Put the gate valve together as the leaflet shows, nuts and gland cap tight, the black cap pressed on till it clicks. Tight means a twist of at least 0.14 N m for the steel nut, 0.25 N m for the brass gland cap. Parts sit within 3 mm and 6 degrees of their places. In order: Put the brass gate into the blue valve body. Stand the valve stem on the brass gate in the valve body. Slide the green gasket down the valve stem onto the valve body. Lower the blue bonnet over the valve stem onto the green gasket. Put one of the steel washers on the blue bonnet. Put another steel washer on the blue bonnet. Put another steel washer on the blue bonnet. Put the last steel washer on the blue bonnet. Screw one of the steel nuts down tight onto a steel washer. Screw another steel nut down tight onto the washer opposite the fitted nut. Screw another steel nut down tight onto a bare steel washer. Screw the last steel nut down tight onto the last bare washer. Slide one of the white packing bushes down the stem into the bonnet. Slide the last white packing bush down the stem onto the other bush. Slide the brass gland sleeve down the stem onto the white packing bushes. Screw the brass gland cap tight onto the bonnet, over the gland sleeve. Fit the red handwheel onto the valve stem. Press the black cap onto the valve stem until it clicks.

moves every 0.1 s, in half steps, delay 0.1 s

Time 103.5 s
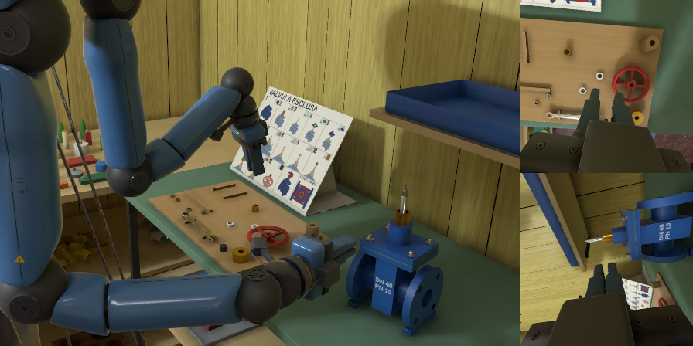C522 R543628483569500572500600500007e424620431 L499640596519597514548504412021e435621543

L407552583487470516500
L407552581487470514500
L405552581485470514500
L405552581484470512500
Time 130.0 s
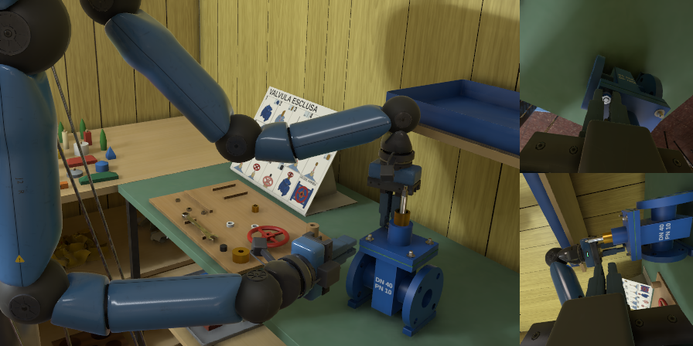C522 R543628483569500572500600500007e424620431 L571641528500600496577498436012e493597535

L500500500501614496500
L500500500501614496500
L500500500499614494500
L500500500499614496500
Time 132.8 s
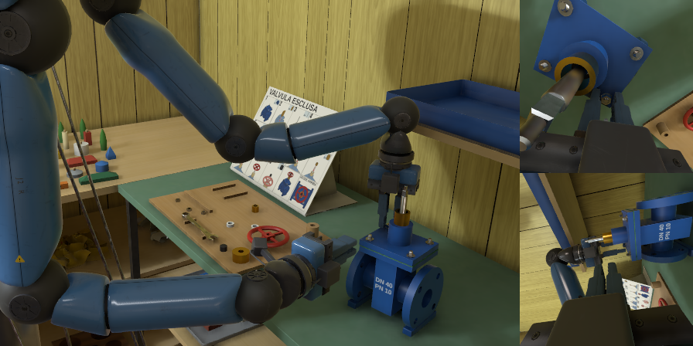C522 R543628483569500572500600500007e424620431 L571641528501600496402502520019e492598536

L500500500500382506500
L500500500499384504500
L498500500499384504500
L498500500499382504500
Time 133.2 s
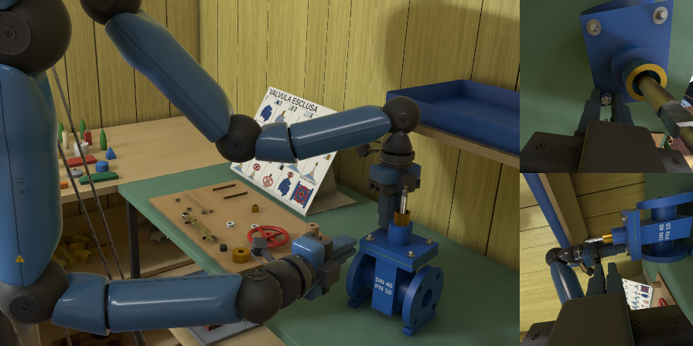C522 R543628483569500572500600500007e424620431 L571641528500600496416498445019e493597536

L500500500499382504500
L500498500499384504500
L500498500499384504500
L500500500499382504500
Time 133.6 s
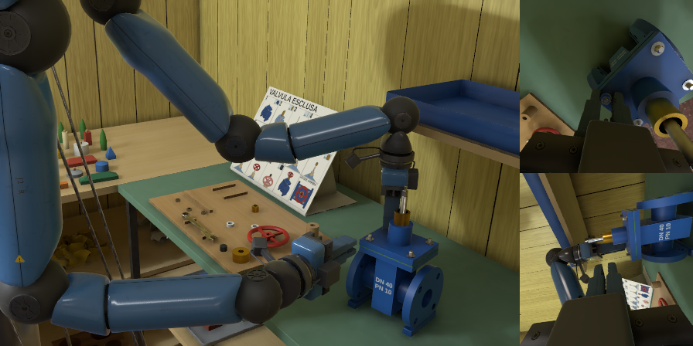C522 R543628483569500572500600500007e424620431 L571641528501600496490496401019e492598536

L500500498499382504500
L500498498499384504500
L500498500499384504500
L498500500499384504500
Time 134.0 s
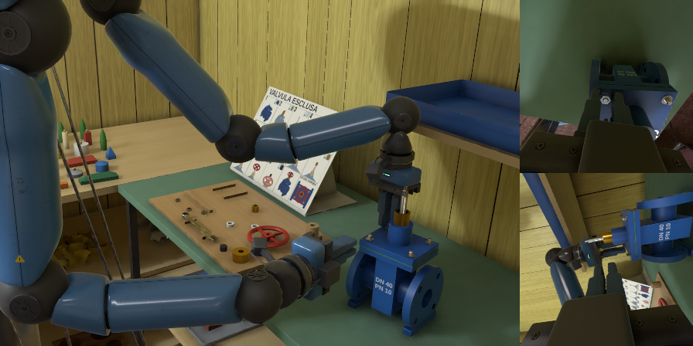C522 R543628483569500572500600500007e424620431 L571641528500600497579497438019e493597535

L498500500499382504500
L500500500499382504500
L500500500499386504481
L500500500499396502500
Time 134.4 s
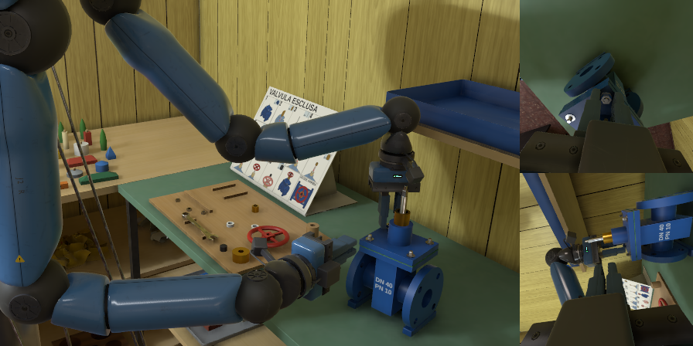C522 R543628483569500572500600500007e424620431 L571641528500600496597501523019e493597535

L500500500499414502500
L500498500499450502500
L498498500500482500500
hold
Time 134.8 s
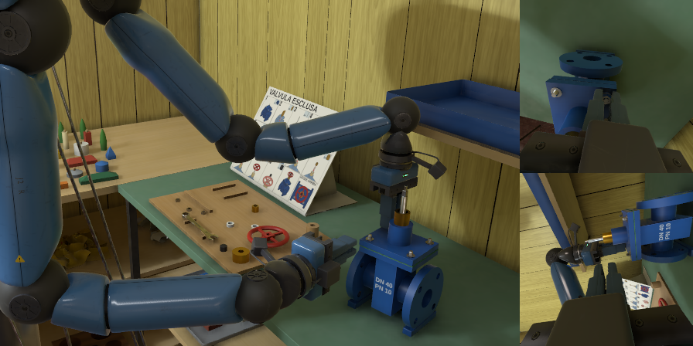C522 R543628483569500572500600500007e424620431 L571641528500600496573502568012e492598536

hold
hold
hold
L500498500500546500500
L500498500500590498500
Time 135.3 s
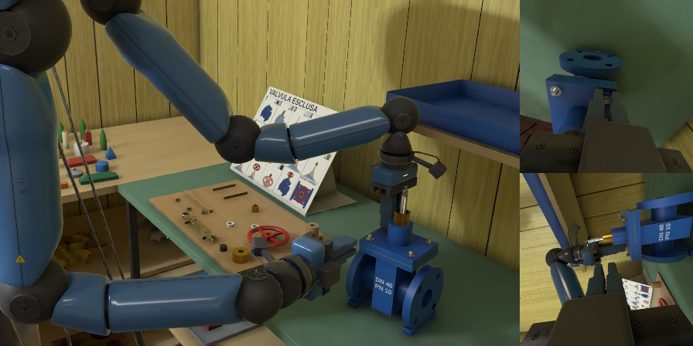C522 R543628483569500572500600500007e424620431 L571641528501600496576502565012e492598536

L500498500501604496500
L500498500501604496500
L500498500501604496500
L500498500500606494500
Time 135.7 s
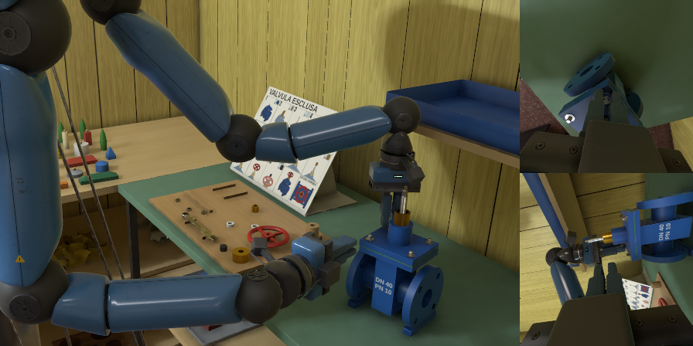C522 R543628483569500572500600500007e424620431 L571641528500600496600500492012e493597536

L500498500500606494500
L500498500500606494500
L500498500500606494500
L500498500501604496500
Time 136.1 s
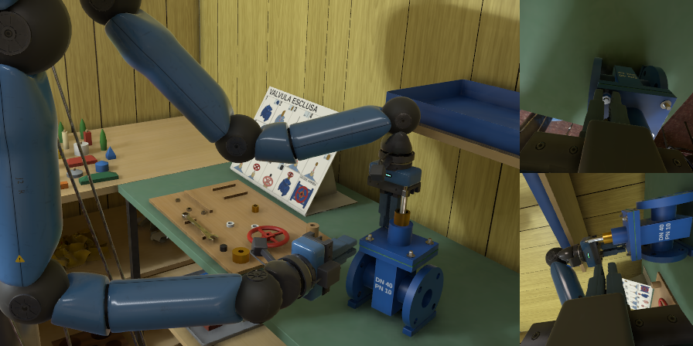C522 R543628483569500572500600500007e424620431 L571641528500600497555497416012e492598535

L500498500499604496500
L500498500499606494500
L500498500500606494500
L502498500501606496500
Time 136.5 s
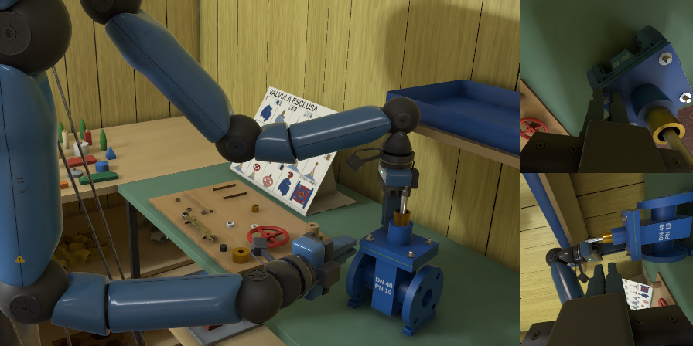C522 R543628483569500572500600500007e424620431 L571641528500600496488496401012e492597536

L502498500501606496500
L502498500500606494500
L500498498500604494500
L500498498501604496500
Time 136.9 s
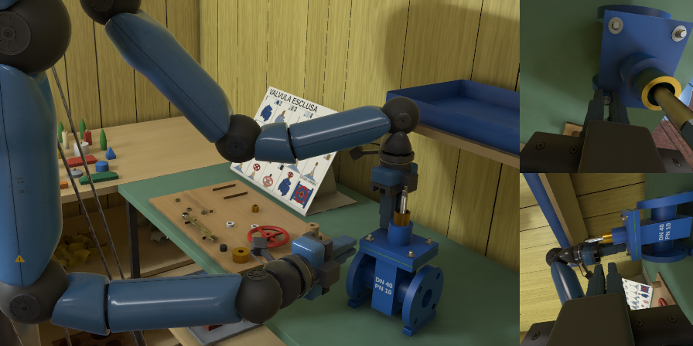C522 R543628483569500572500600500007e424620431 L571641528500600496420498440012e492597536

L500498498501606496500
L500498498501604496500
L500498498501600496500
L500498498499594496500
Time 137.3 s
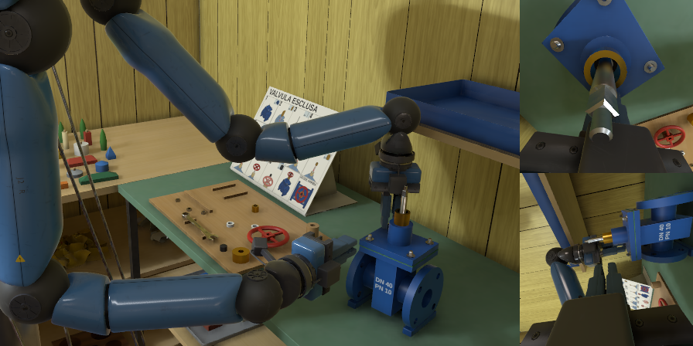C522 R543628483569500572500600500007e424620431 L571641528500600497403501524012e493597535

L500498498499582496500
L500498498499568496500
L500498498499554496500
L500498498499542496500
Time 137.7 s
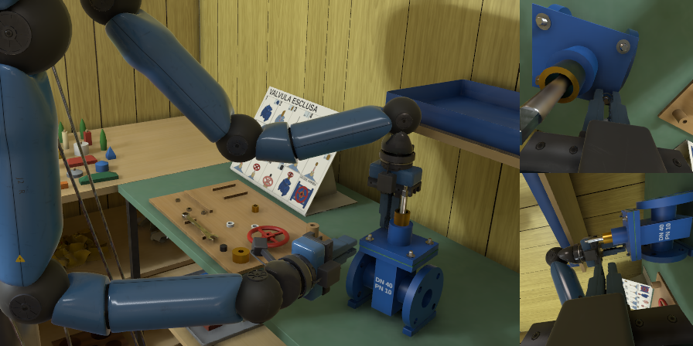C522 R543628483569500572500600500007e424620431 L571641528500600497427502568012e493597535

L500498498500524498500
hold
hold
L500498498500504498510
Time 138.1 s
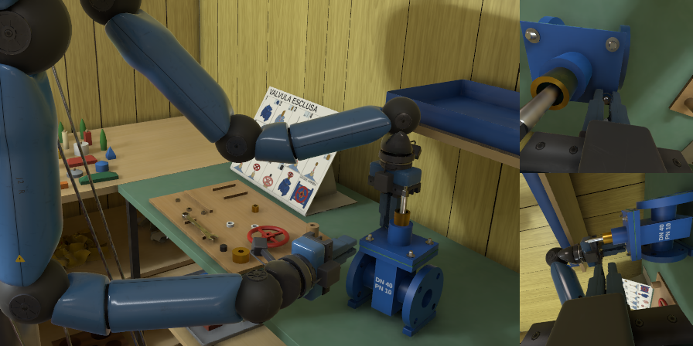C522 R543628483569500572500600500007e424620431 L571641528500600497434503575012e493597535

L500498498498504499509
hold
L498498500500502500500
L499500502500494502500
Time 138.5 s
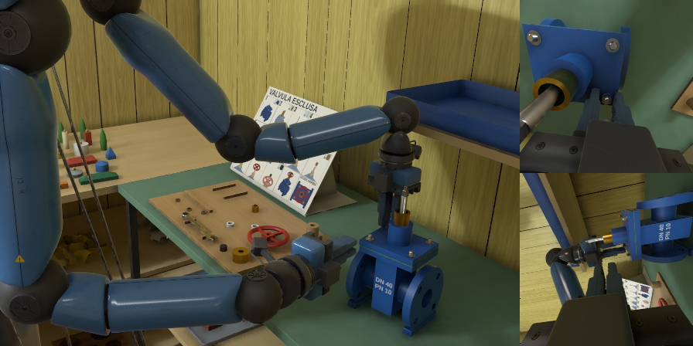C522 R543628483569500572500600500007e424620431 L571641527501600496435504576021e492598536

L500500500500454502500
L500498500499412502500
L498498500499394504500
L499496502499390504500
